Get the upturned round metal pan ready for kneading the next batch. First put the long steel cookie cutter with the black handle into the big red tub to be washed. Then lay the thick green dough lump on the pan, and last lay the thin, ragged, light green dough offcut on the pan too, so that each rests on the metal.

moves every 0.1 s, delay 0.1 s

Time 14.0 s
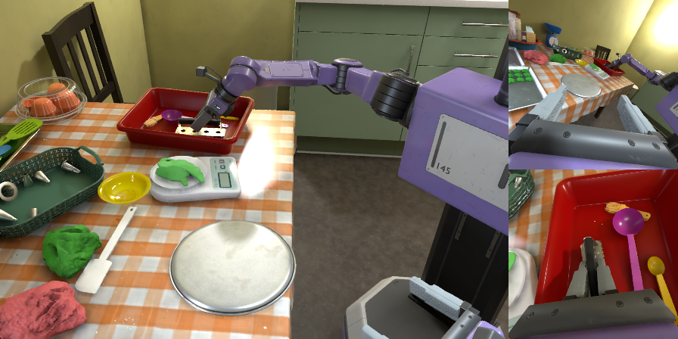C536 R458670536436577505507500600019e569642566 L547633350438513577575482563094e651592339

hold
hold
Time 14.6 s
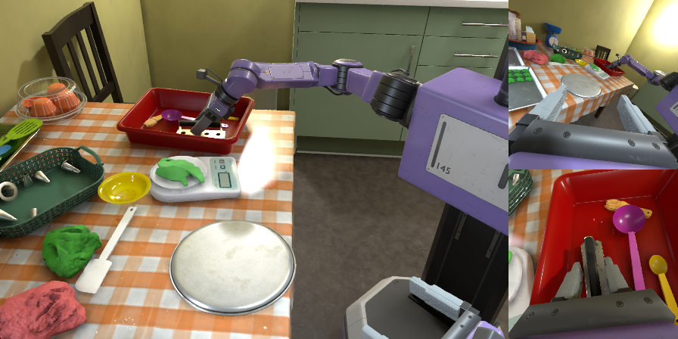C536 R458671536436577505507500600042e570642566 L547633350438513577575482563094e651592339

R505487500
R509474499
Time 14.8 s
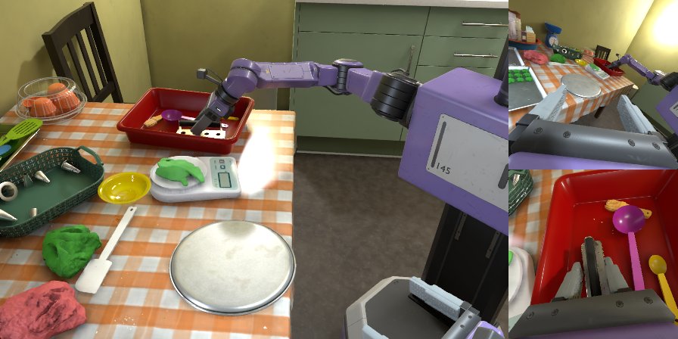C536 R458670536436577505507500600042e570642566 L547633350438513577575482563094e651592339

R512462499
R511450498
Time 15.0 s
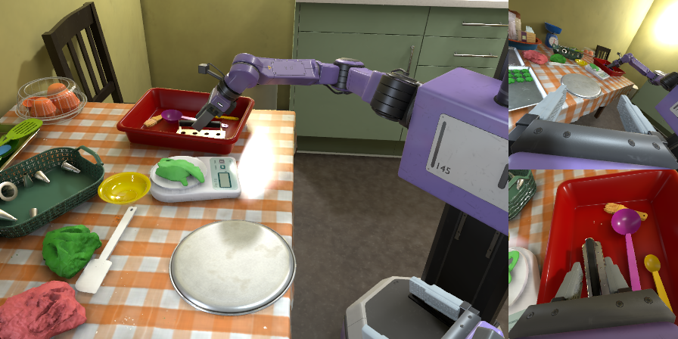C536 R460665536436577504507500600042e570642566 L547633350438513577575482563094e651592339

R506446495500499500540
R494455478500497501540
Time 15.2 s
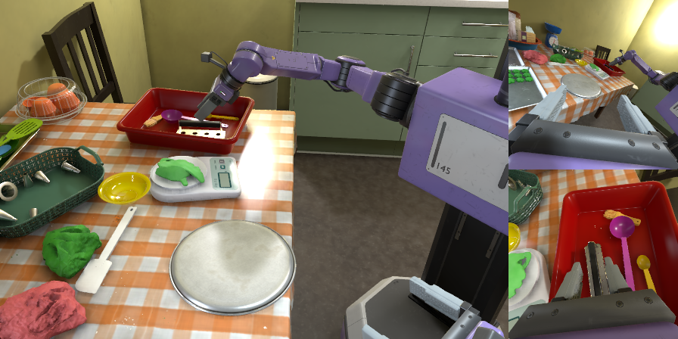C536 R462656536436577505507500600042e571640566 L547633350438513577575482563094e651592339

R482469461500494502540
R474486446499492503519
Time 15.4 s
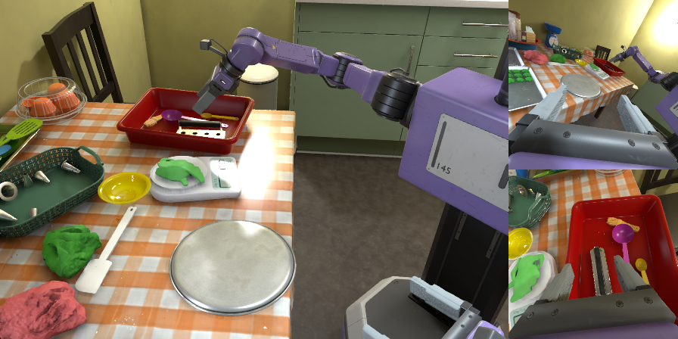C536 R461648532435576503505500600084e568638566 L547633351438513577575482563094e651592339

R471498441499491504500
R471504439499491505500
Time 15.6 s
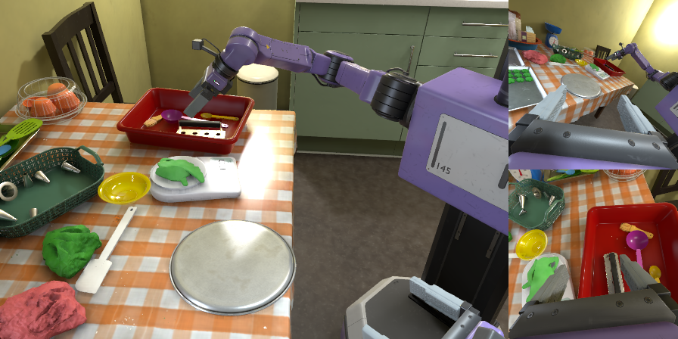C536 R456646522434575499500501600094e561636564 L547633350438513577575482563094e651592339

R471506439499491505500
R471506439499491505500
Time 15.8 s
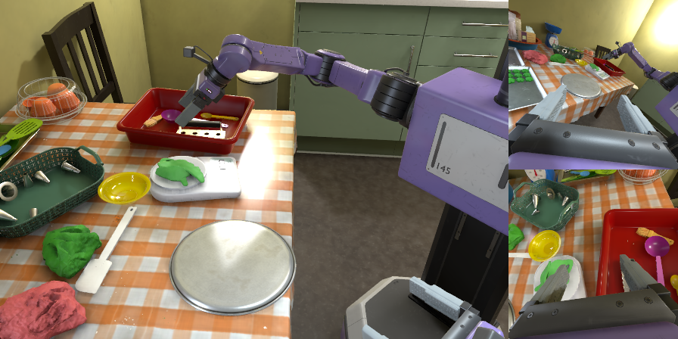C536 R451647511432573496495501600094e554634562 L547633350438513577575482563094e651592339

R471507439499491504500
R471506439499491505500
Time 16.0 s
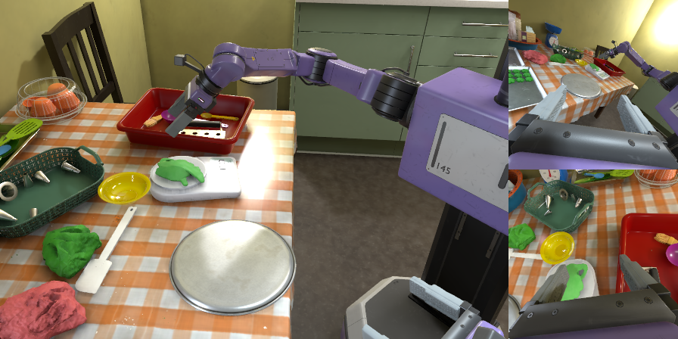C536 R447648503431572492491501600094e548631558 L547633350438513577575482563094e651592339

R472506439499491505500
R472506439498490505500
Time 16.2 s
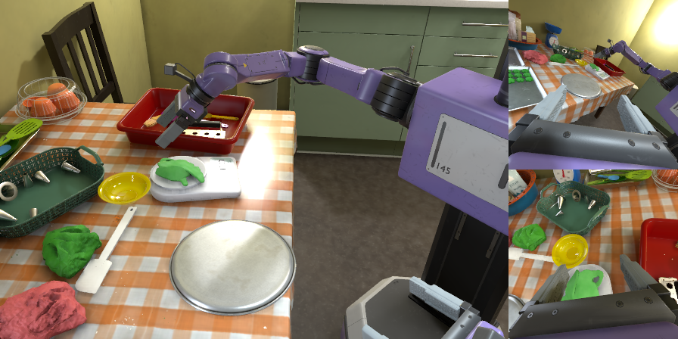C536 R441649489429570487484502599094e541628554 L547633350438514577575482563094e651592339

R472507439498490505500
R471507439499490504500
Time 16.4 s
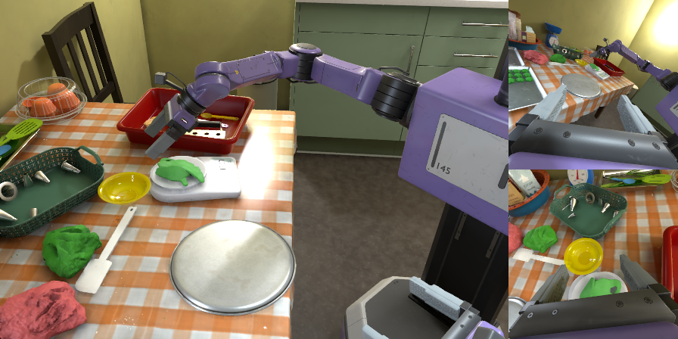C536 R436650479428568483478502598094e535625549 L547633350438514577575482563094e651592339

R471507439499491505500e469488460
R472506439499491505500
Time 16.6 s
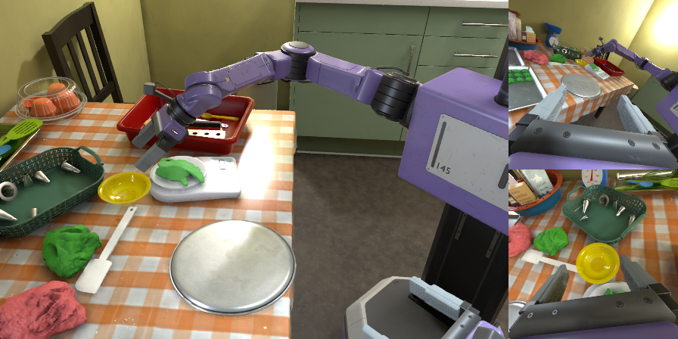C536 R431651468428566478472502596094e529622543 L547633350438514577575482563094e651592339

R472507439498491505500
R472506439498490505500
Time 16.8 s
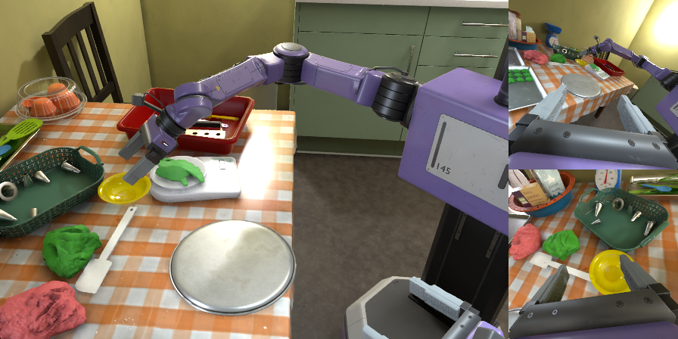C536 R426652457428564474467501595094e524620535 L547633350438514577575482563094e651592339

R472506440499491505500
R474505443499491504500
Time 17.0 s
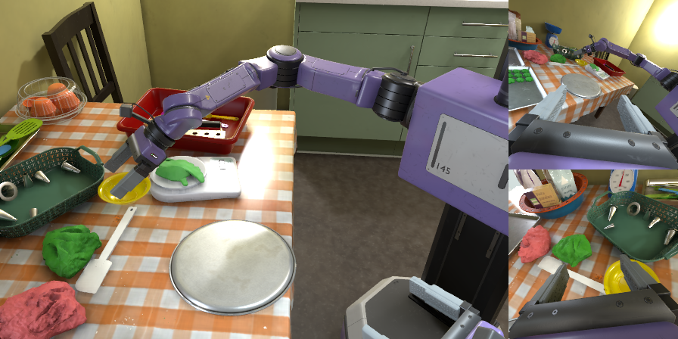C536 R421653446428562469462501592094e519619526 L547633350438514577575482563094e651592339

R476505449499492504500
R482503461499494503500
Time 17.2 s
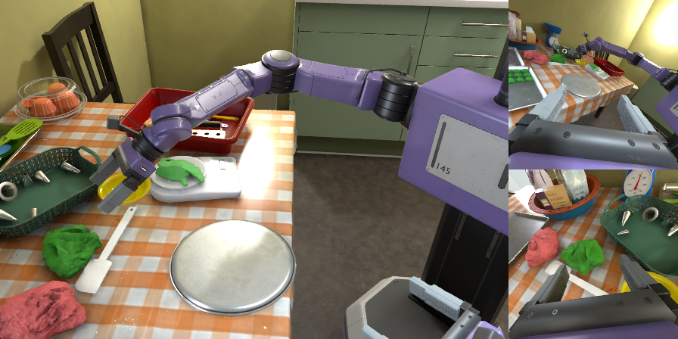C536 R416654436428560465457501590094e516618517 L547633350438514577575482563094e651592339

R487502474499496503500
R493501488
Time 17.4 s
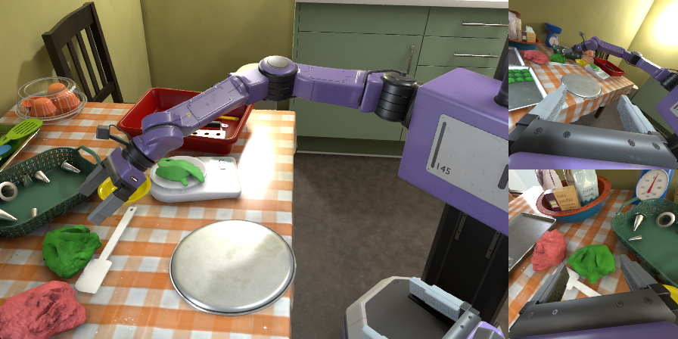C536 R413655429428559462454500589094e514619508 L547633350438513577575482563094e651592339

hold
hold
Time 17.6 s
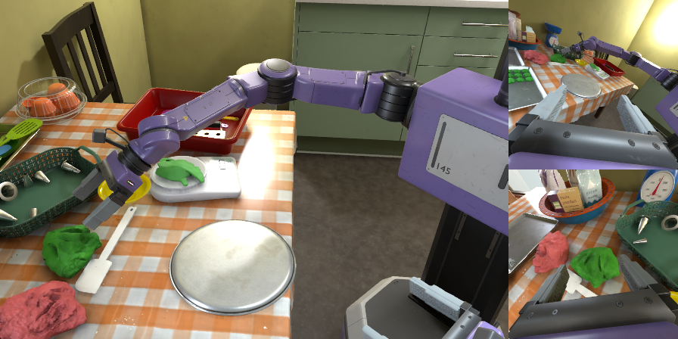C536 R412655427428558461453500588094e514619505 L547633350438513577575482563094e651592339

hold
R496503498500499500500
R491508495
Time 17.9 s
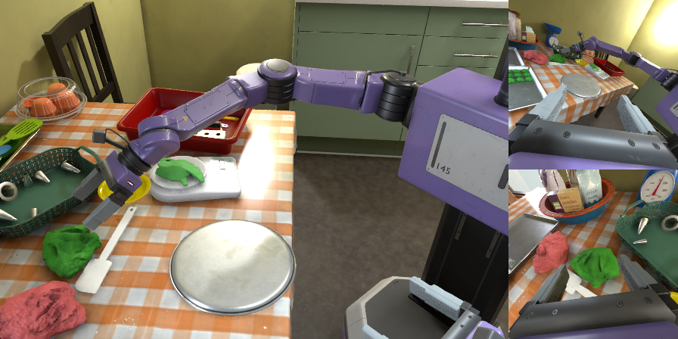C536 R412655427428558461453500588094e514619505 L547633350438513577575482563094e651592339

R483515490500497500500
R477522487500496500500
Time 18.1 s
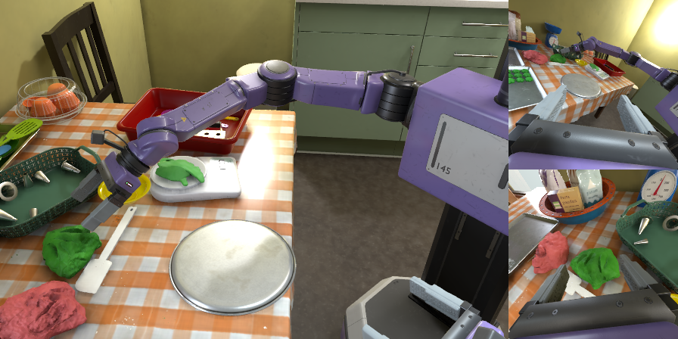C536 R411656426428558461452500588094e513620503 L547633350438513577575482563094e651592339

R479528488
R485530492500498500500
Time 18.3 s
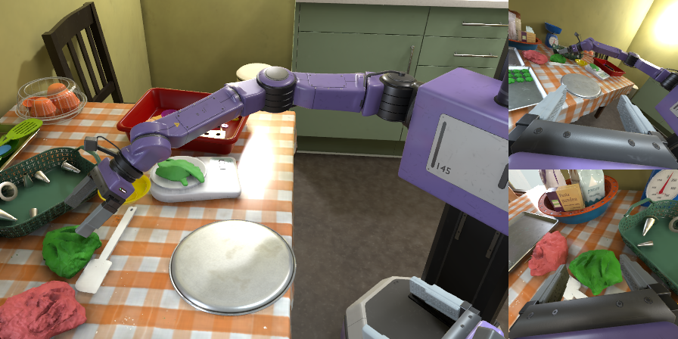C536 R407660424430558459450500587094e513623497 L547633350438513577575482563094e651592339

R492527496500499501500
R496522499
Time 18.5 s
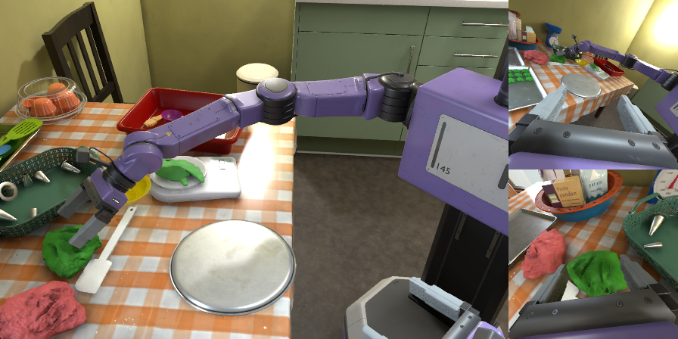C536 R404664422430558458449500586094e513626490 L547633350438513577575482563094e651592339

R499517500
R500514500
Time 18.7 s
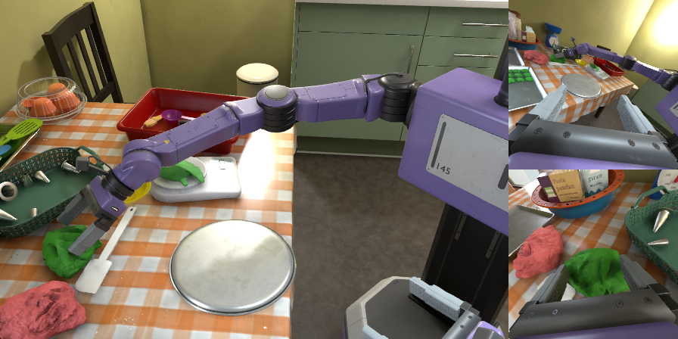C536 R403669422430558457448500585094e514629487 L547633350438513577575482563094e651592339

R500512500
R500511500500500498490
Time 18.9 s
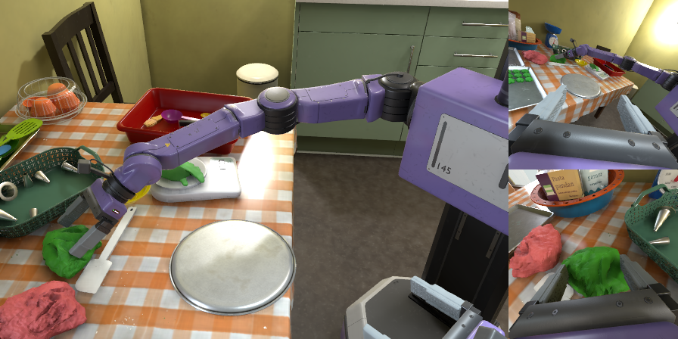C536 R403670422429557457448500585094e514630487 L547633350438513577575482563094e651592339

R500509500500500498490
R500509500500500498490
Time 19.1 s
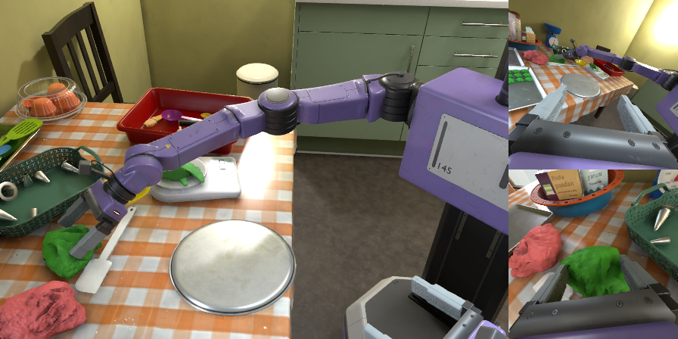C536 R403671422429556457448500585092e514630487 L547633351438513577575482563094e651592339

R500509500501500498490
R500508500501500498490
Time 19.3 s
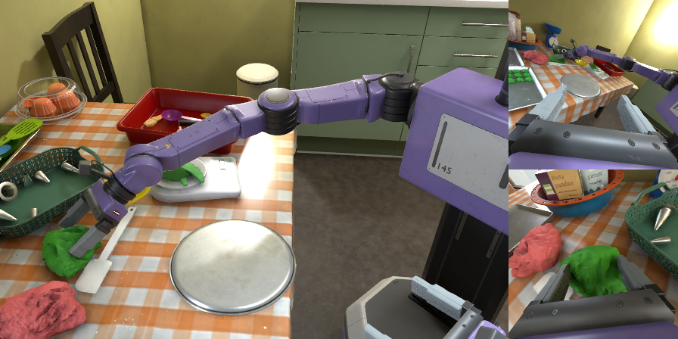C536 R403671422429556457448500585085e514630487 L547633350438513577575482563094e651592339

R500508500501500498490
R500508500500500499490
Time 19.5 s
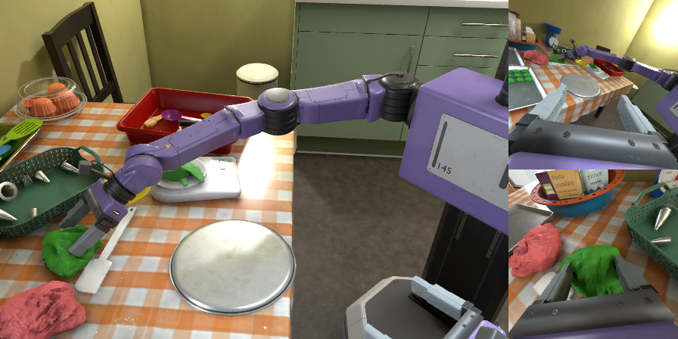C536 R403671422430557457448500585078e514630487 L547633350438513577575482563094e651592339

R500508500500500499490
R499508500500500498490
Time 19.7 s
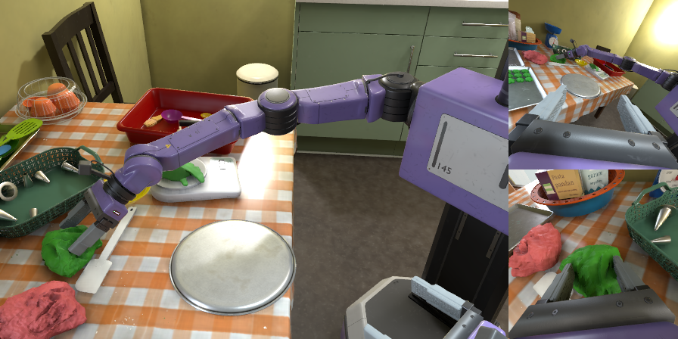C536 R403671422430557457448500585071e514630487 L547633350438513577575482563094e651592339

R499508500501500498490
R499508500501500498490
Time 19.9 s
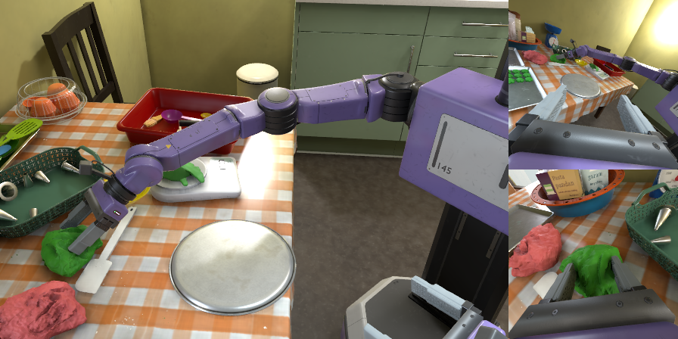C536 R403671422429556457448500585065e514630487 L547632351438513577575482563094e651592339

R500508500501500499490
R500508500500500499490
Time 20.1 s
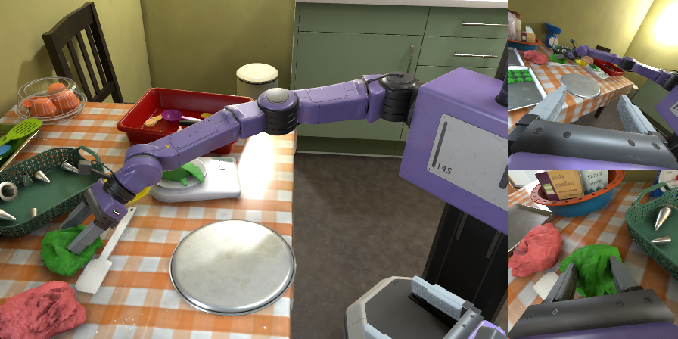C536 R403671422430557457448500585060e514630487 L547633350438513577575482563094e651592339

R500508499500500498490
R500508499500501498490
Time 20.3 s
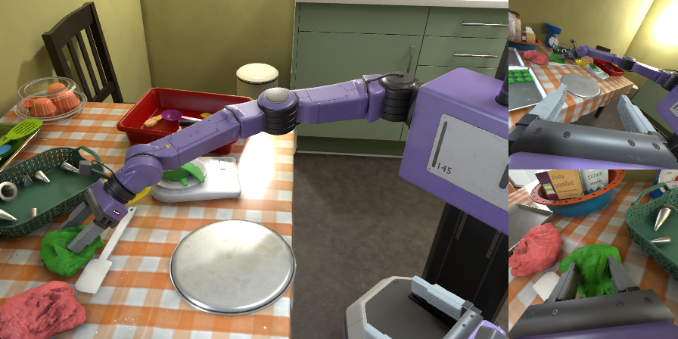C536 R403671422430556457448500585055e514630487 L547632351438513577575482563094e651592339

R500508499501501498490
R500508499501500498490
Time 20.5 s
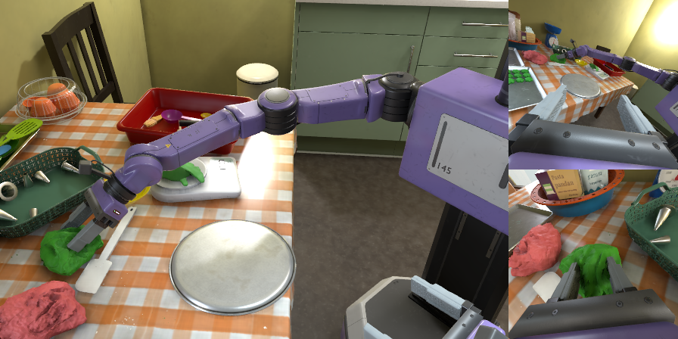C536 R403671422430556457448500585050e514630487 L547632351438513577575482563094e651592339

R500508499500500498490
R500508499500500498490
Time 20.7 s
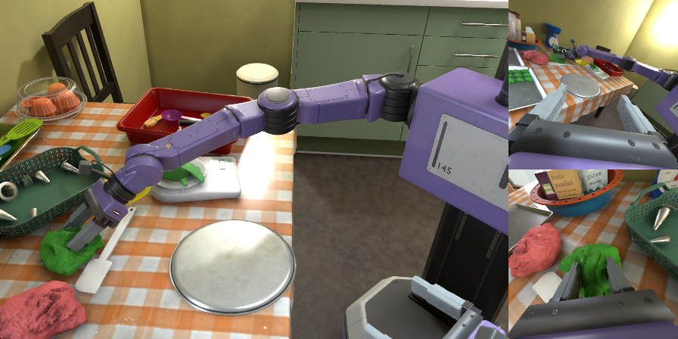C536 R403671422429556457448500586046e514630487 L547632351438513577575482563094e651592339

R500508499500500498490
R500508499500500498490
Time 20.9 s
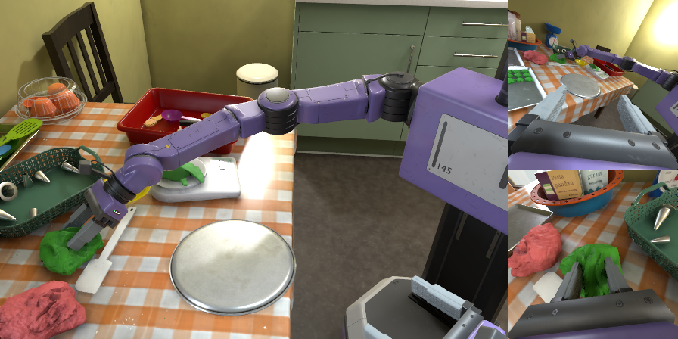C536 R403671422429557457448500585043e514630487 L547632351438513577575482563094e651592339

R500509499500500498490
R500509499500500499490
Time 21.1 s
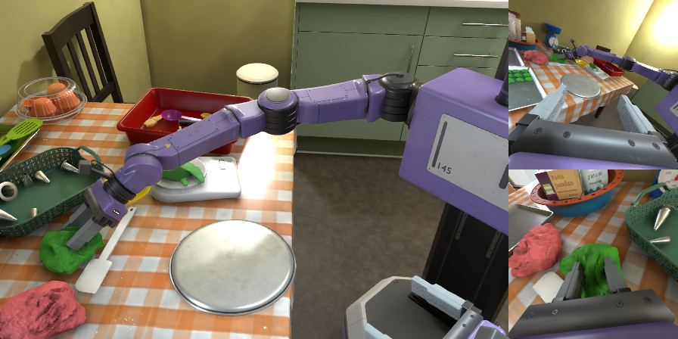C536 R403671422430557457448500585040e514630487 L547632351438513577575482563094e651592339

R500509499501500499490
R500509499501500498490
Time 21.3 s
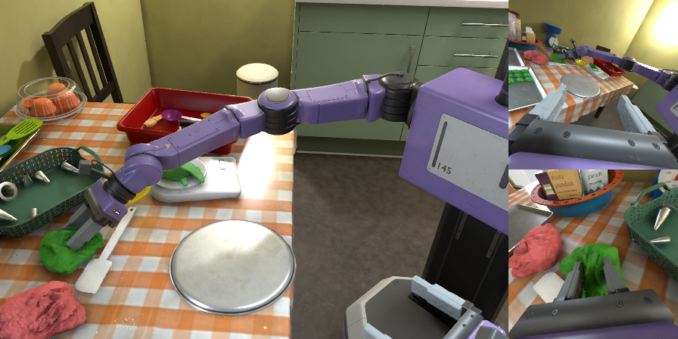C536 R403671422430556457448500585037e514630487 L547632351438513577575482563094e651592339

R500509499501500498490
R500508499500500498494
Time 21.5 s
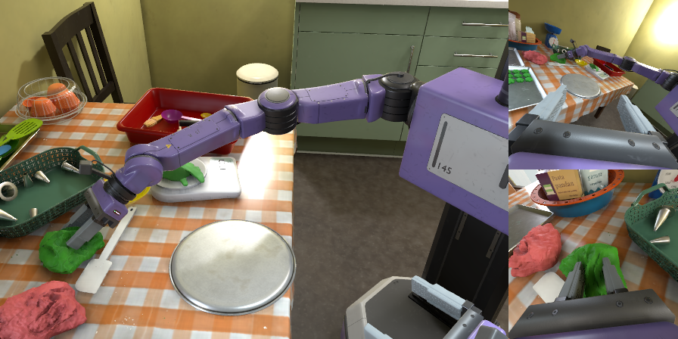C536 R403671422429556457448500585035e514630487 L547632351438513577575482563094e651592339

R500504499
R500499499
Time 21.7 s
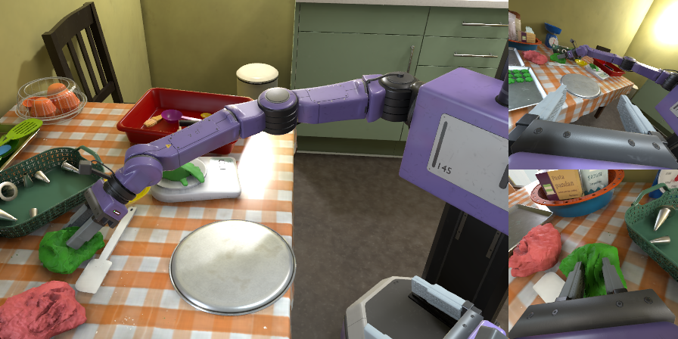C536 R403671422429556457448500585034e514630487 L547632350438513577575482563094e651592339

R500490499
R500481500
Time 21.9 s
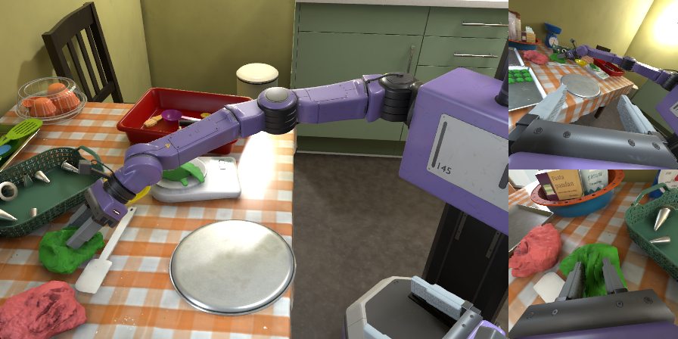C536 R403671422430556457448500585035e514630488 L547633351438513577575482563094e651592339

R501473501500500500504
R503466502
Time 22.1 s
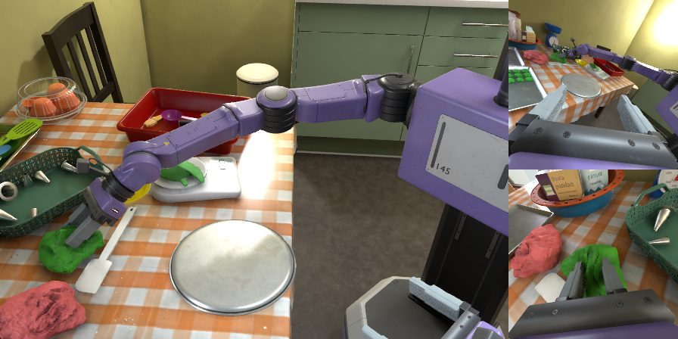C536 R403670422430558457448500585033e513629488 L546633350438513577575482563094e651592339

R507463504500500501504
R508463504
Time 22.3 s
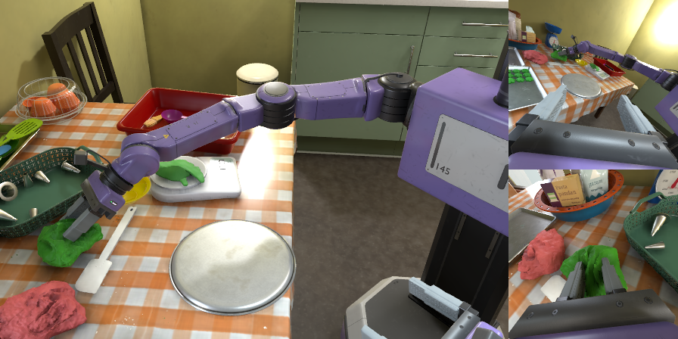C536 R403664422430558458448500585032e513626489 L546633350438513577575482563094e651592339

R507470505500500500504
R506478503
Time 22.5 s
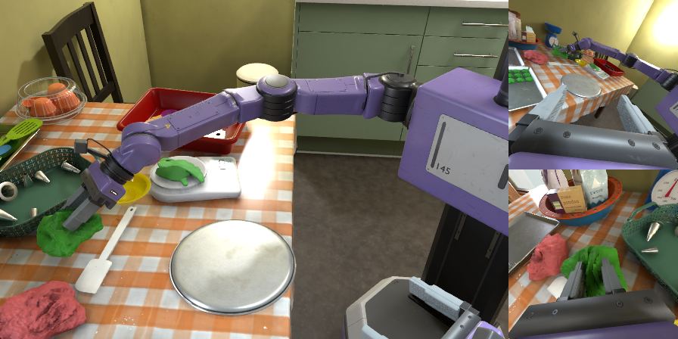C536 R405657423430558458448500585031e513622493 L546633350438513577575482563094e651592339

R504488501499500500504
hold
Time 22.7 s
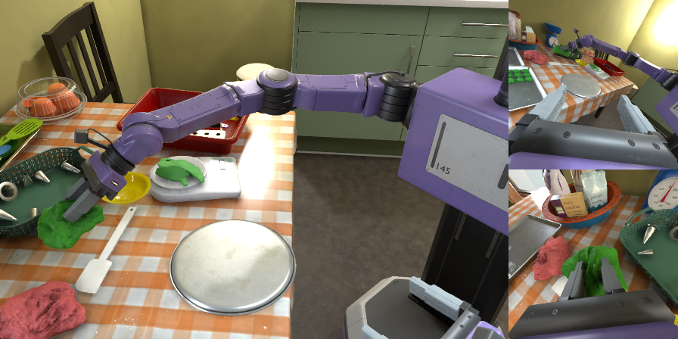C536 R406653424430558458448500585030e513620495 L546633350438513577575482563094e651592339

R500498501499500501504
R500498501500500501500
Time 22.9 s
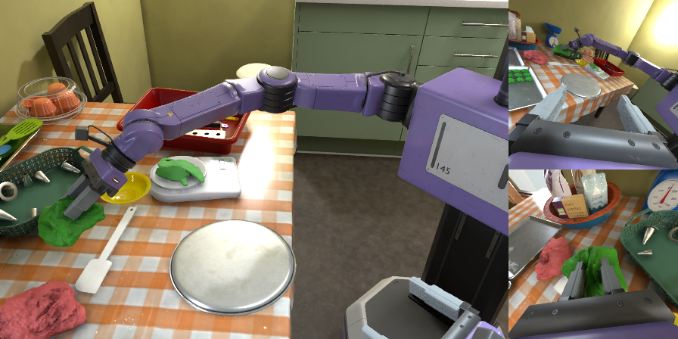C536 R406652424431558457448501585029e513620495 L546633350438513577575482563094e651592339

hold
R501498500500500501504
